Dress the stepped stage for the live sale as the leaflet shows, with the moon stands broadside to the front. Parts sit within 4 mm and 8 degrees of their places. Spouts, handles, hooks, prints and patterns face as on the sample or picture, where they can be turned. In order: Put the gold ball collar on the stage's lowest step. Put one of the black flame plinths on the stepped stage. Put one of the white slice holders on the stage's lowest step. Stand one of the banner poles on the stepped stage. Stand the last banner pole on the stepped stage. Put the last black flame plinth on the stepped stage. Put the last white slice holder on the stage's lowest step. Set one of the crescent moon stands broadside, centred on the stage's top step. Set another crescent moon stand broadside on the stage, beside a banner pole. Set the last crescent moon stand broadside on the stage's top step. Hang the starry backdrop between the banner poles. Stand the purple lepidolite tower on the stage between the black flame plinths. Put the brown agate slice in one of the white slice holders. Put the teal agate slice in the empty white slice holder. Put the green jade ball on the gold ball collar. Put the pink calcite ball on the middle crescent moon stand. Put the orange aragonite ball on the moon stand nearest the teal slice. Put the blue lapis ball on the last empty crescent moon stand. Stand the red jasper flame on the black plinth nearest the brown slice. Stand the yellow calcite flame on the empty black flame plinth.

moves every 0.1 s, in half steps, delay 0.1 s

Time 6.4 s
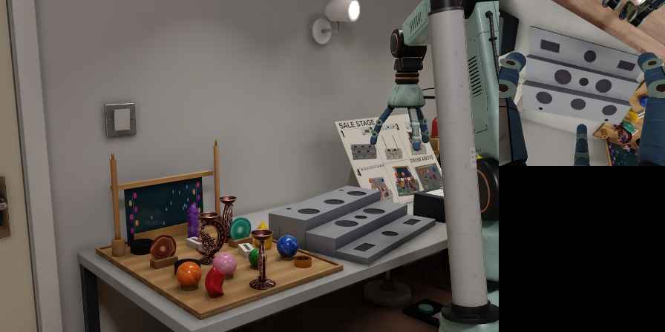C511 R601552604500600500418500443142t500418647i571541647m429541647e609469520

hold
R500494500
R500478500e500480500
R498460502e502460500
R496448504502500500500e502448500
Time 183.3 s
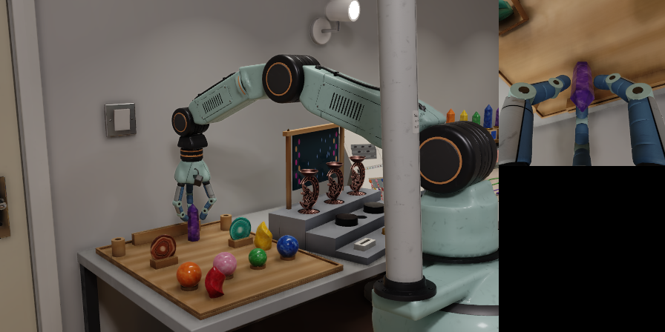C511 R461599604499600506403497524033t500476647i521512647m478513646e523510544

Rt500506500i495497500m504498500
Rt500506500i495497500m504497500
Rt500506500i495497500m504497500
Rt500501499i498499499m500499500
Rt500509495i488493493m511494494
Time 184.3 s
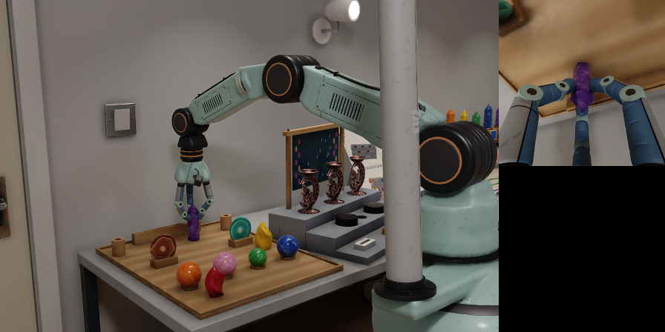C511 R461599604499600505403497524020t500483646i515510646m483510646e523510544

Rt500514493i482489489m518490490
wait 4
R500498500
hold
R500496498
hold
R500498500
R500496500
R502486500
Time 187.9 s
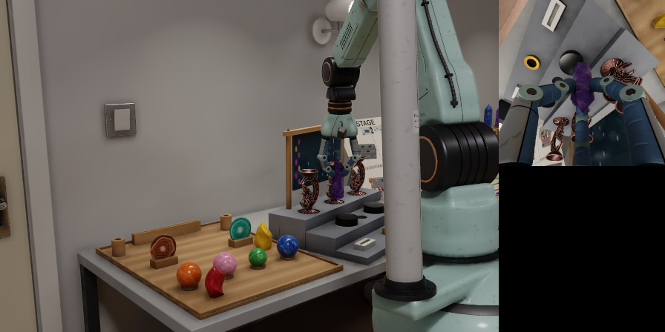C511 R560571598500600507419496559020t500483646i516509646m483510646e575459526

R562546558502508498500
R548542551502506498500
R535536542
R522526531
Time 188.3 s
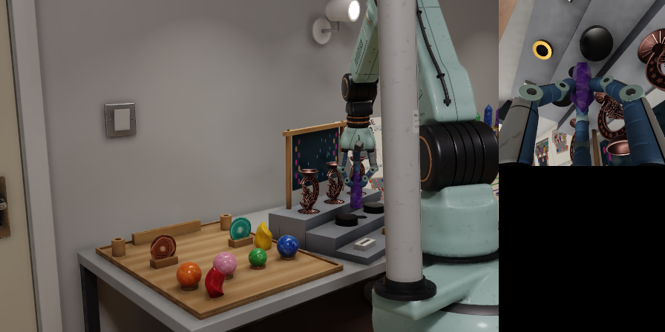C511 R572580608502600507422497563020t500483646i516509646m483510646e577465536

R513516519
R507508510
hold
hold
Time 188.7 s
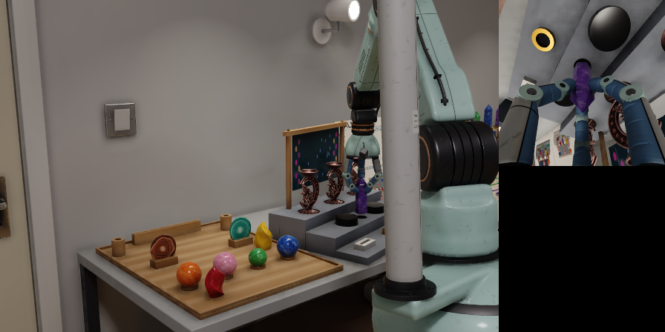C511 R576585613502600507422497563020t500483646i516509646m483510646e579468541

hold
R500498500498502502500m525485483
R500502504496504504500
R500506504496504502500
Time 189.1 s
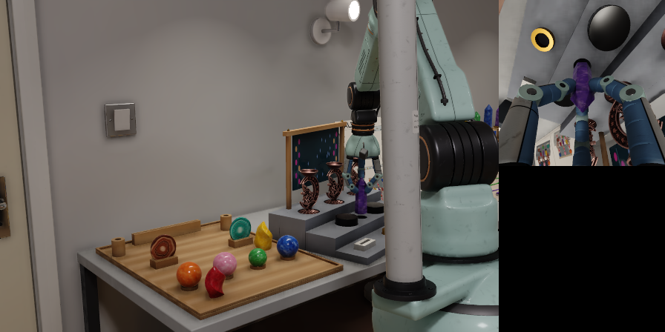C511 R575585614501600506423496564020t500483646i516509646m483510646e579469542

R500508502
R500508500
R500508498
R500508498
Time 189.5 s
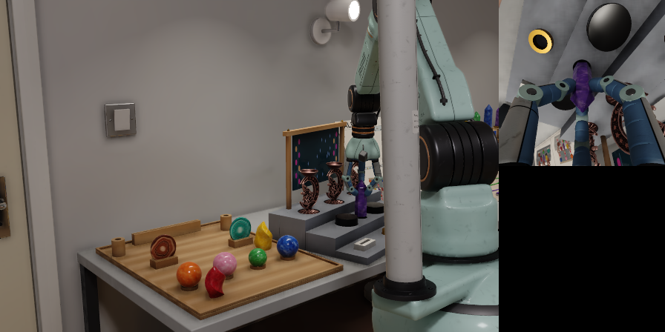C511 R576587614501600505424497565020t500483646i516509646m483510646e579470543

R500508500
R500508500
R500508500
R500508500
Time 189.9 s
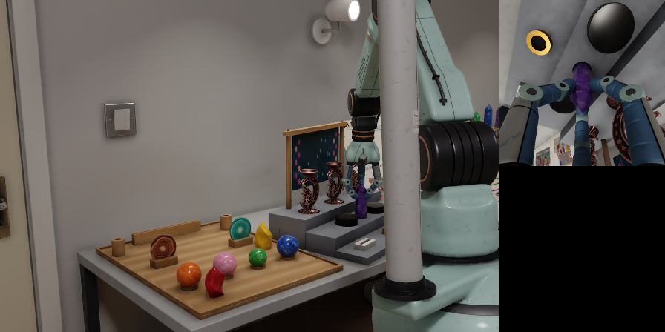C511 R576590614501600505424497565020t500483646i516509646m483510646e579471545

R500508500
hold
R500500498
R500498500
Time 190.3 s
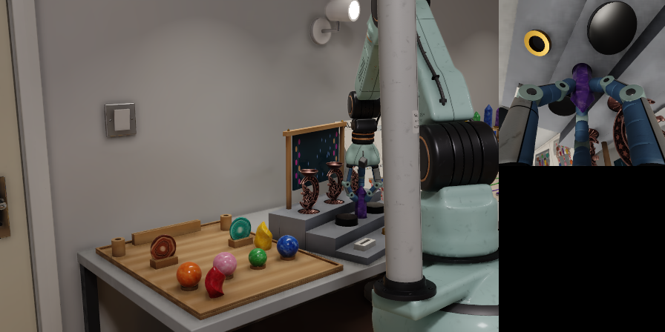C511 R575591614501600505424497565020t500483646i516509646m483510646e579472545

R500498500
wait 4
R500500500t500511495i485491492m515491492
Rt500501500i498499500m502499500
R500500498t500498500i502501500m498501500
Rt500496500i503502500m497502500
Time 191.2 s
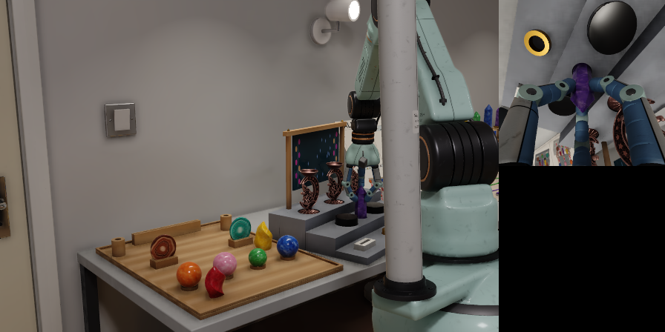C511 R575591614501600505424497565023t500482647i517510647m482511647e579472545

Rt500490499i508504499m493504499
Rt500489500i509505500m491505500
Rt500493500i506503500m494503500
Rm498501500
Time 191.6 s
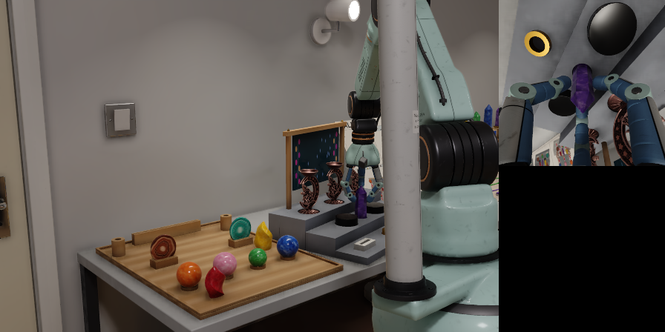C511 R575591614501600505424497565040t500472646i524514646m475515646e579472545

R500494500m501499500
R500482500
R500466500
R500450502
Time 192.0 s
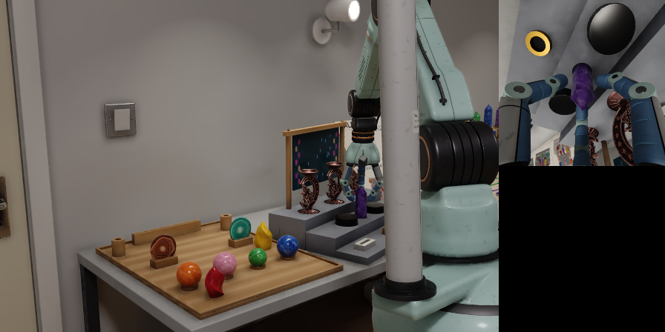C511 R575589614501600505424497565042t500471646i525514647m475515646e579471544

R496450494498500500500t500504500i496498500m503498500
R487464481
R471478462t500504500i496498500m504498500
R454482441500502500500t500501500i498499499m502499500
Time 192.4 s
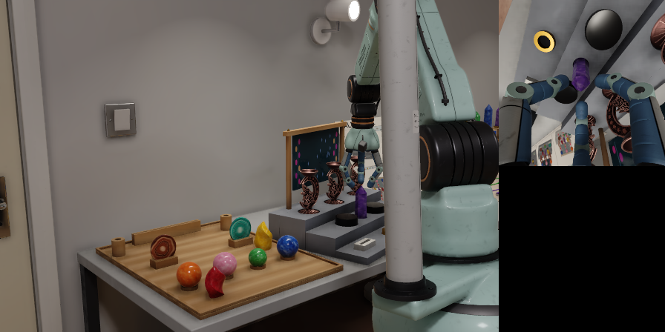C511 R574580612501600505424497565037t500474646i523513647m477513646e579467539

R441484426498504500500t500507498i491495496m509495497
R432486420498506500500t500502499i497498499m502499499
R427490423498506502500t500507498i492495497m508495497
R421492427498504502500t500498501i504502502m497502502
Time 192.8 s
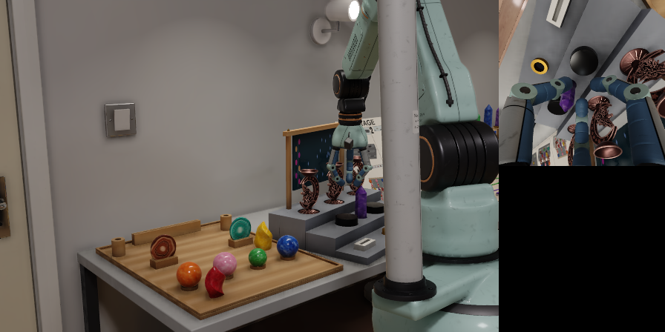C511 R562577597501600505426498567024t500479645i517510644m483510645e575460527

R415498432498504500500i504502502
R412502440498504500500t500496502
R408506448496504502500
R403510455496504502500
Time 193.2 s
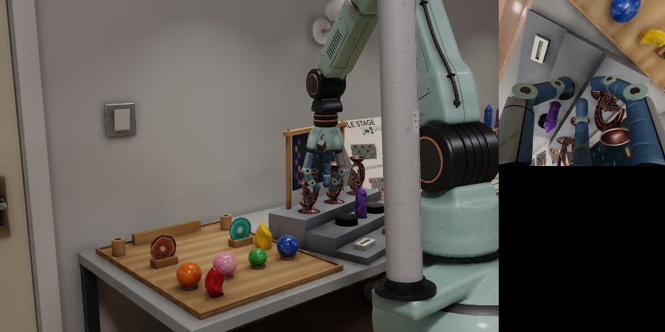C511 R544576582501600504428498569029t500477646i519511646m481511646e570457519

R399514463498506502500
R398518469498506502500
R396520473498504502500
R396520479498504502500
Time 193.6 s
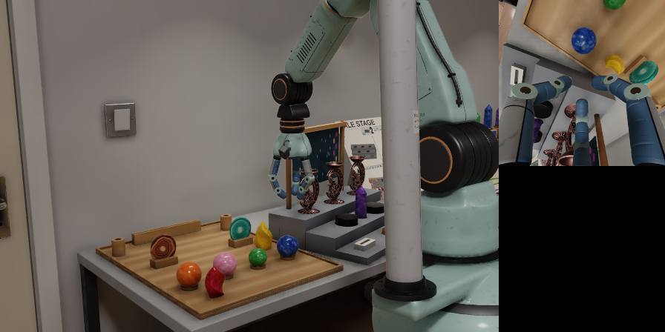C511 R519579573501600503431499573031t500476647i520511646m480512647e558461520

R394520481498504502500
R397520483498504502500
R397522483498504502500
R395522483498506502500
